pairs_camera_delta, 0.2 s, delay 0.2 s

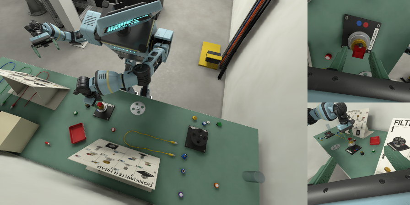R -683 -331 935, 56 81 -16, -82 51 -26, 110. L -357 6 938, 4 46 89, 30 -85 43, 48. Base. Camera 986, 3 -43 -90

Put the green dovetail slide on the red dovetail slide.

R: position x=+0 y=+0 z=+0 | L: position x=-1 y=-17 z=-33 rotation rx=-0.1 ry=+0.0 rz=+0.0
